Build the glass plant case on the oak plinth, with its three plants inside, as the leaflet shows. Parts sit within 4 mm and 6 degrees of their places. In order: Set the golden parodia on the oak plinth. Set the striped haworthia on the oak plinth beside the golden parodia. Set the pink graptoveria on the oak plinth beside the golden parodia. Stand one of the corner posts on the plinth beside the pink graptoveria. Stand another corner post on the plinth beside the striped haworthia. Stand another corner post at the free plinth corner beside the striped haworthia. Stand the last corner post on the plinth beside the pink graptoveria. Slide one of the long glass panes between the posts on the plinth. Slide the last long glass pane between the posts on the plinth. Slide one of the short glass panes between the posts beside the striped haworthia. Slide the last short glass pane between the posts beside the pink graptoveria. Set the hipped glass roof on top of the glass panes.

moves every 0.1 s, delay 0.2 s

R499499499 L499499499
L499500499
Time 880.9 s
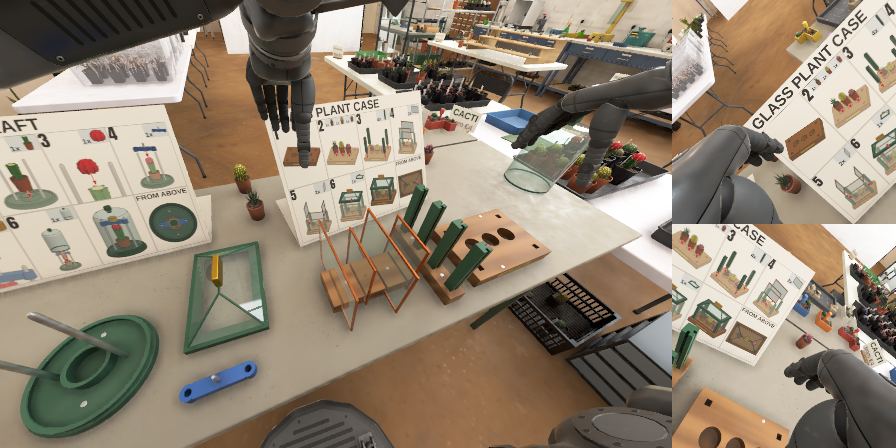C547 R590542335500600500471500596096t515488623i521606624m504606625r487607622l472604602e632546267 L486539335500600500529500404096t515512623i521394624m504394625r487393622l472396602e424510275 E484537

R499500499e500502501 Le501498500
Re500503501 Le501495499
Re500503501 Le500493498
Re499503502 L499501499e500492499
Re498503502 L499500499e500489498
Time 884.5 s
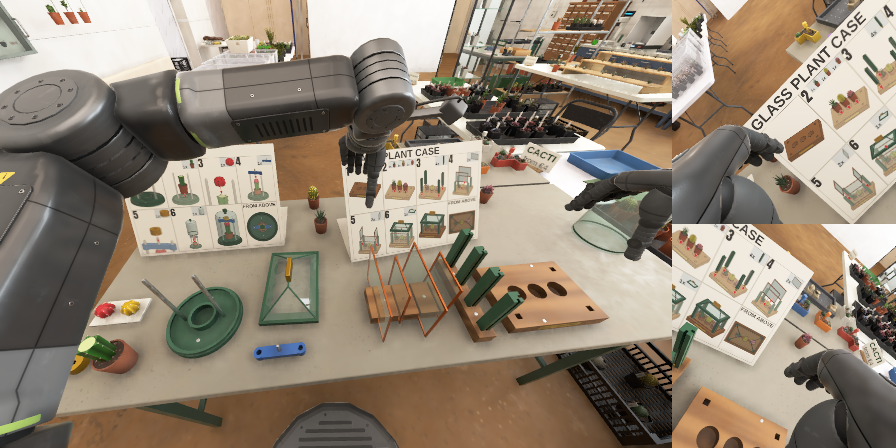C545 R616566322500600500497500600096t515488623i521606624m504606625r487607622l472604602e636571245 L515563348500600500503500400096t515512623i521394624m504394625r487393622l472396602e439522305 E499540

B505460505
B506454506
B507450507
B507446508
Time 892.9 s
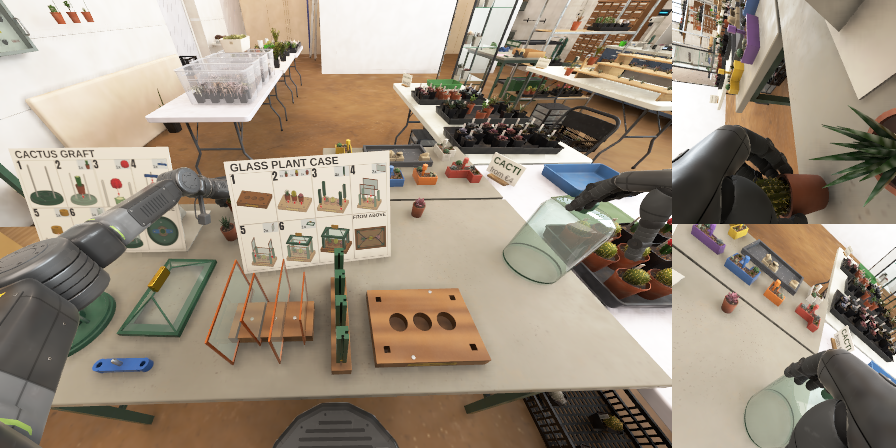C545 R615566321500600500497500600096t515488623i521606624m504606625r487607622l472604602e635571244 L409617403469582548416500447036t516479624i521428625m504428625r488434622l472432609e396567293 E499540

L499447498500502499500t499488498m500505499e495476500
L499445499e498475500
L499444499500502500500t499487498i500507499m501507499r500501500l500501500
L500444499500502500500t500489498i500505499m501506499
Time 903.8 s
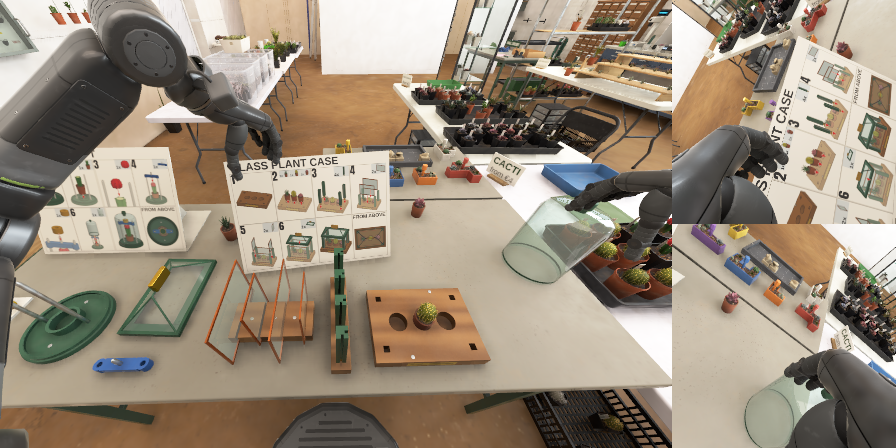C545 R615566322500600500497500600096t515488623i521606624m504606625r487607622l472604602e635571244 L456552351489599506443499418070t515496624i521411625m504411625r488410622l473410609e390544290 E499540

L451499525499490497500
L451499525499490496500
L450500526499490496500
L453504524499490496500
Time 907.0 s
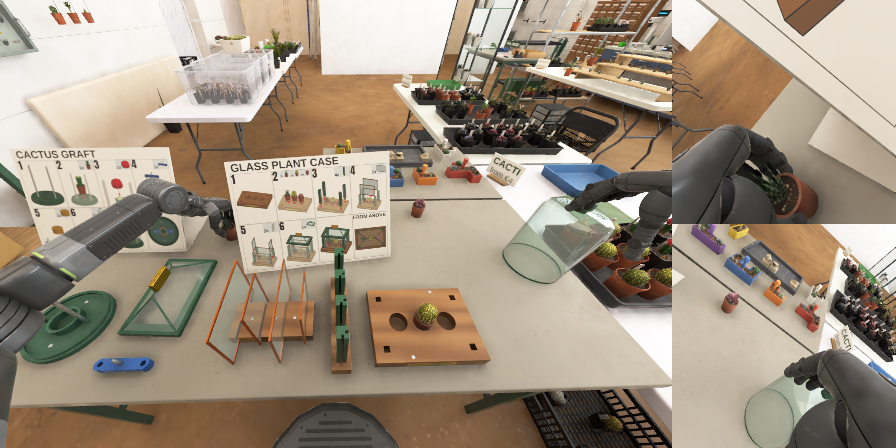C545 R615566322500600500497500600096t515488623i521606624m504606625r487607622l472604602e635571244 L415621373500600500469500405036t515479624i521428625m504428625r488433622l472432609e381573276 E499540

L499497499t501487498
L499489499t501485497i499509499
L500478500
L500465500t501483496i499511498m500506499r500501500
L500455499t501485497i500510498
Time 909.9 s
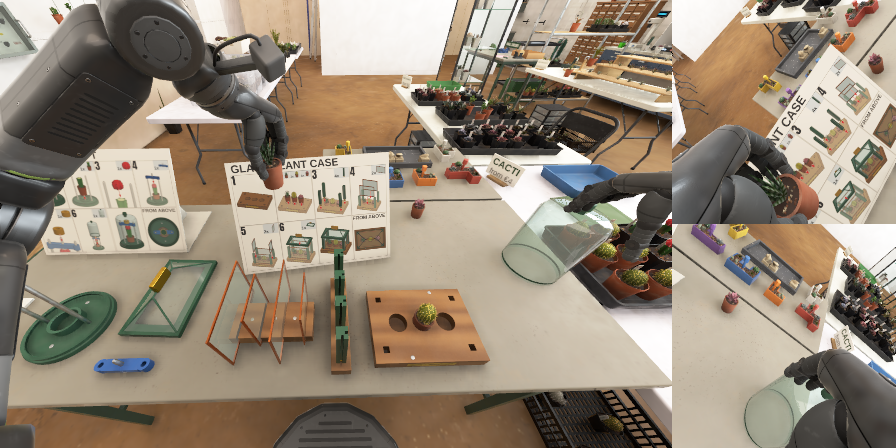C545 R615567322500600500497500600096t515488623i521606624m504606625r487607622l472604602e635572245 L475548338500600501470501405036t515480624i521429625m504429625r488435622l472433609e402537298 E499540

L544503472t501482496i500510498m500505499e532481510
L543511473t501485497i499509498e531482508
L536522477t500488498i499508498m501505499e526493508
L529535481t500491498i499506498m501504499
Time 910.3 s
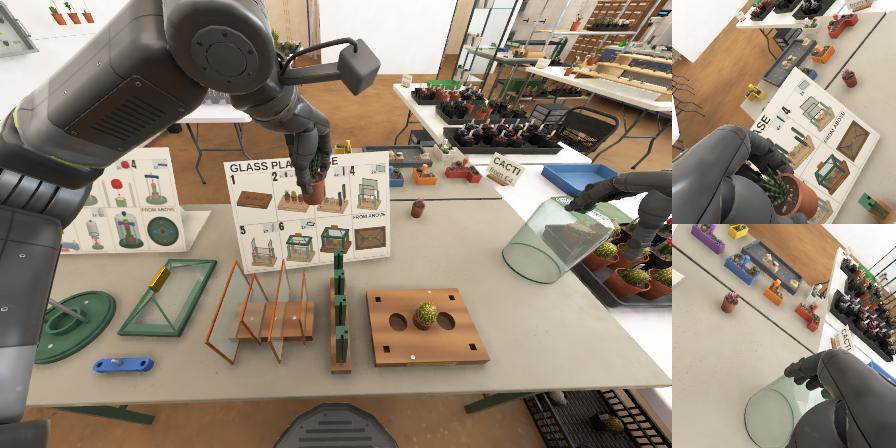C545 R615566321500600500497500600096t515488623i521606624m504606625r487607622l472604602e635571244 L495549326500600501470500405035t515478624i522429626m503428625r488435622l472433609e415530302 E499540

L526542483t500493499i500505499m501503499
L525544484t500494499i500504499
L524544484t501492498i500505499
L524543485t501490498i500506499
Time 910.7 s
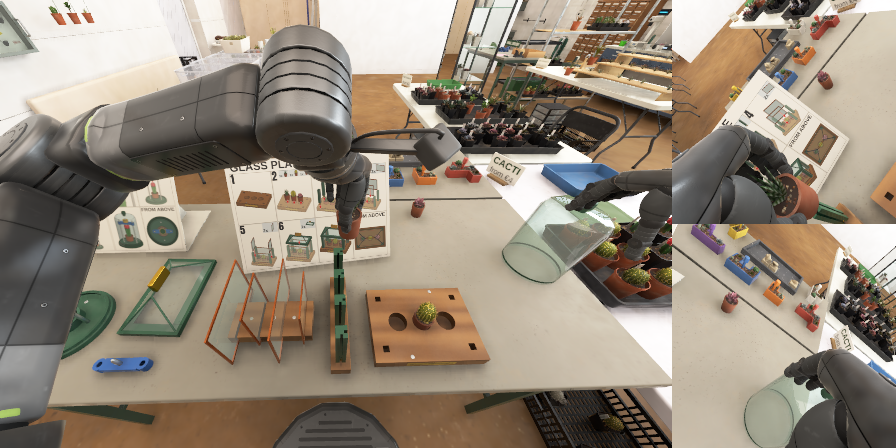C545 R615566321500600500497500600096t515488623i521606624m504606625r487607622l472604602e635571244 L509565318500600500470500405036t515479624i521429625m504428625r488435622l472433609e425535307 E499540

L524544485t501489498m500504499
L524544484t501484497i499509498m500505499e530518505
L524544484t501483497
L523543485t501484497m500506499
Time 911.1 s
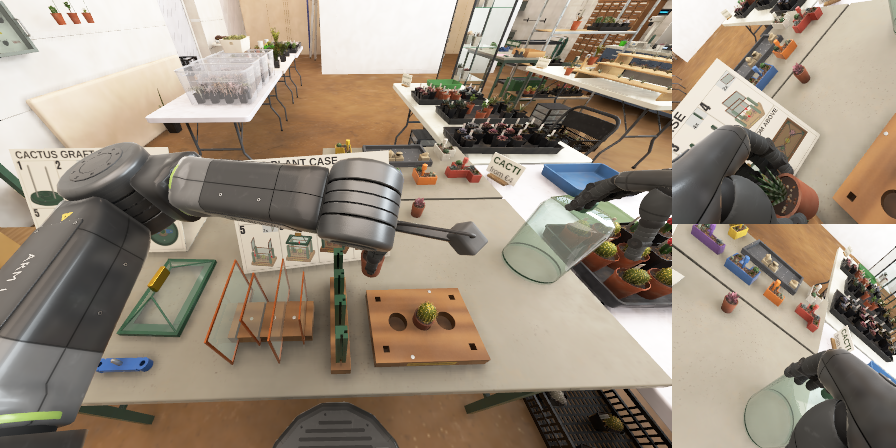C545 R615566321500600500497500600096t515488623i521606624m504606625r487607622l472604602e634571244 L520584312500600500469500405035t515479624i522429625m504428625r488435622l472433609e437544310 E499540

L523543485t501487497
L521539486t501489498i500507499m500504499e529531498
L516530489t500492499i500506499e522527497
L511520492t500493499i500505499m500503499e515522497
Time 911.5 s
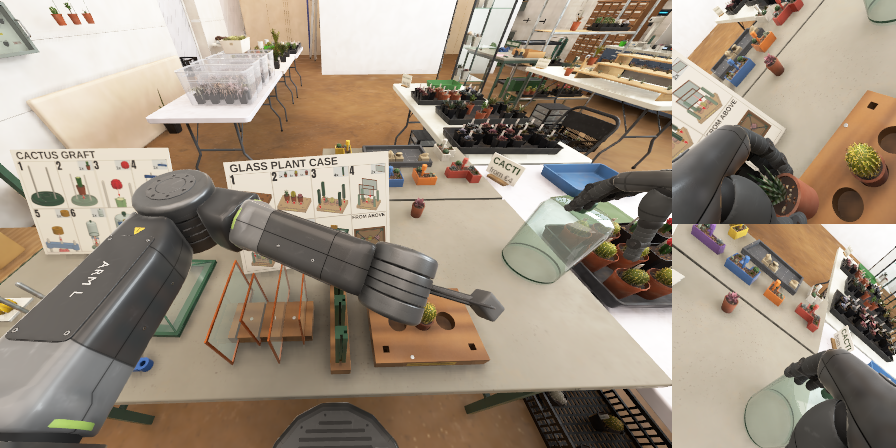C545 R615566322500600500497500600096t515488623i521606624m504606625r487607622l472604602e634571244 L530604306500600500469500405035t515478624i521429625m504428626r488435622l472433609e450556311 E499540

L505509496t500495499i500504499e508513498
Lt500495499m500502499
hold
Lt501492499
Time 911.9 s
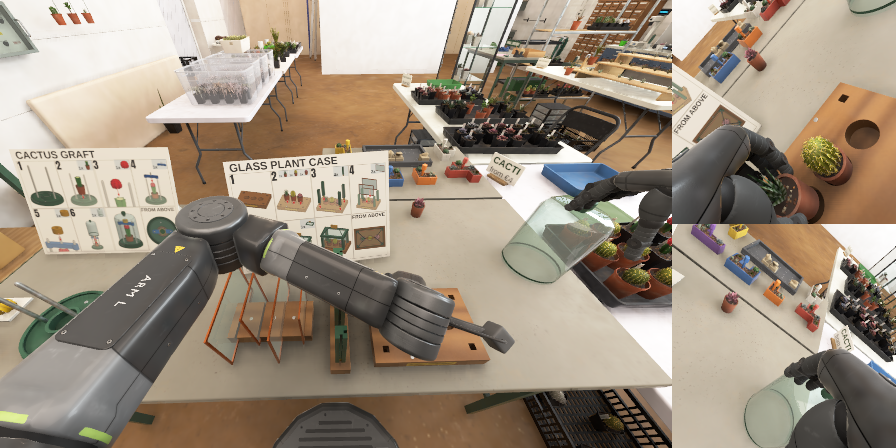C545 R615566321500600500497500600096t515488623i521606624m504606625r487607622l472604602e634571244 L535611303500600500469500405036t515480624i521429625m504428625r488435622l472433609e453562310 E499540

Lt501487498i499506499m500504499
L499500500500500501500t501485497i499507499
L500501500500500503500i499508499m501505499
L500502499t501489498
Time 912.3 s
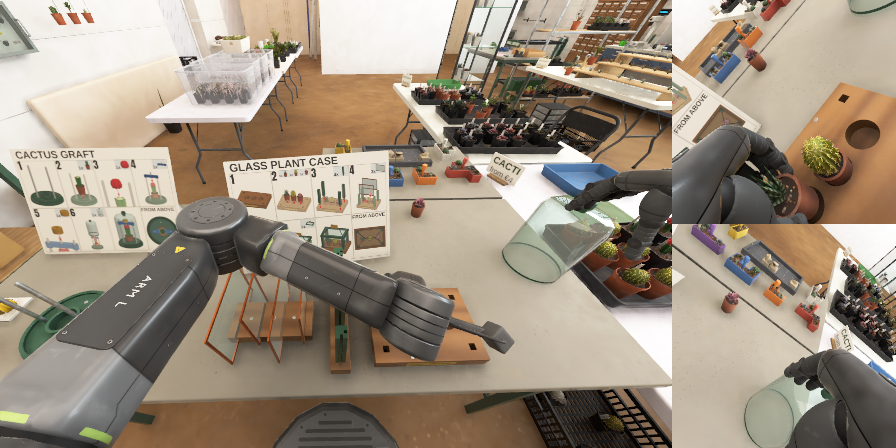C545 R615566321500600500497500600096t515488623i521606624m504606625r487607622l472604602e634571244 L535612303499600500469500405035t515478624i521429625m503428625r488435622l472433609e453562310 E499540

L500502499500500501500t500491499i500507499m501504499
L499504500t500493499i500506499
L499505500t500495499i500504499m500503499
L499506500t500495499i500503499
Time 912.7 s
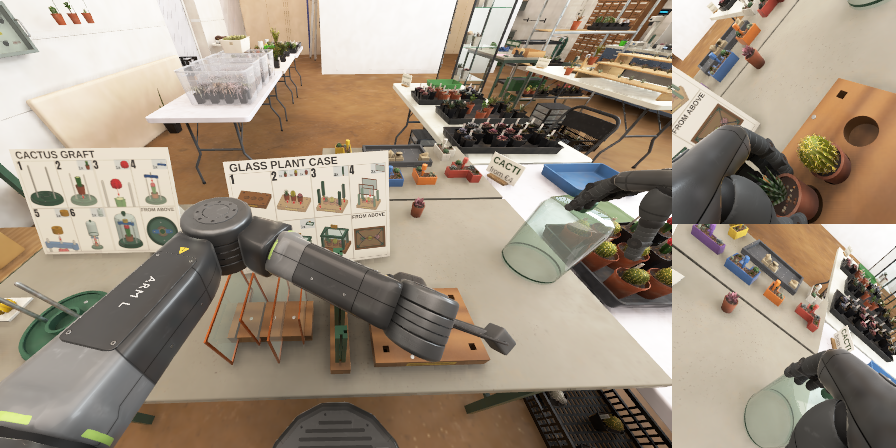C545 R615566321500600500497500600096t515488623i521606624m504606625r487607622l472604602e634571244 L535613303497600500469499405036t515479625i521429626m504428625r488435622l472433609e455562310 E499540

L499508499t500496499m500502499e501513498
L499509499e501517497
L499509500t501492499i500504500m500503500e500515497
L499505500500500500500t501487498i499506499m500504499e501509498
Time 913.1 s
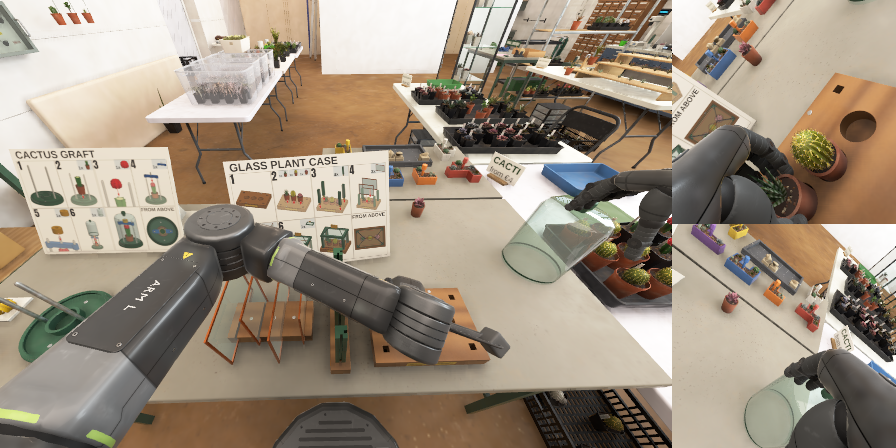C545 R615566321500600500497500600096t515488623i521606624m504606625r487607622l472604602e634571244 L535617303497600500469499405036t515480624i521429625m504428625r488435622l472433609e454567309 E499540

Lt501484497i499508498m500505499
Lt501488498i499507499
Lt501491499i500506499m500504499
Rt500502501i500498501m500497500r500497500l500498501 L499499499t500494499i500504499m500503499
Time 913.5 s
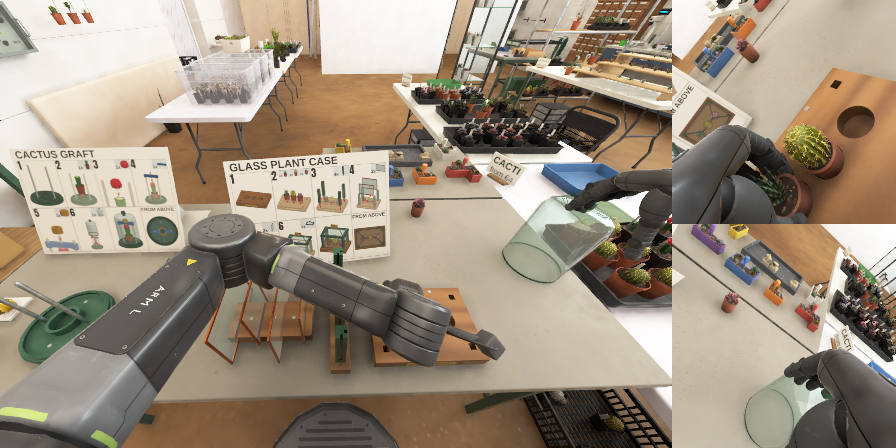C545 R615566321500600500497500600096t515488623i521606624m504606625r487607622l472604602e634571244 L535619303497600500470499405035t515479624i521429626m504428625r488435622l472433609e454569308 E499540

Rt500508501i500492501m500492500r500492500l500494503 Lt500498500i500501500m500501500e501504498
R499499500t500511501i500489501m500488500r500488500l500492504 L499500499t500500499i500499500m500499500r500499500l500499500
Rt500512500i500487500m500488500r500488500 Lt500501500i500499500m500498500r500498500l500498500e501506499
Rt500505501i500499500m500499500r500495500l501496502 L499499500t500501500i500498500m500498500r500497500l500497500
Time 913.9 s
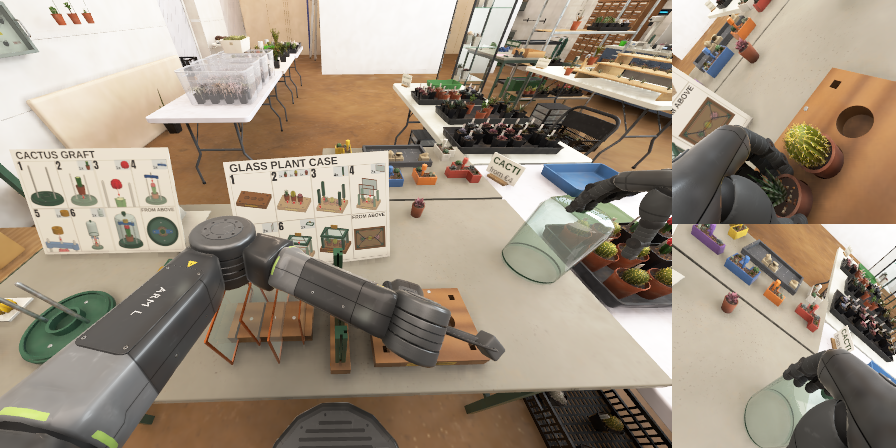C545 R615567322500600500497500600087t515496624i521597626m504598625r488598622l472599605e634571245 L535619303497600500469499405037t515480625i521428626m504428626r488434622l472433609e454571308 E499540

Rt501521500i500491501m500495500r500496500l501495502 Lt500502500i500497500m500497500r500497500l500497500
R498498501t500503500i500497500 L499496500t500504500i500494500m500495500r500493500l500493500
R494502507500499500500t500515499i500491500l500497501 L499489499r500490500l500489500
R489507516500498500500t499493499i500501499r500499500 L499480499t500502500
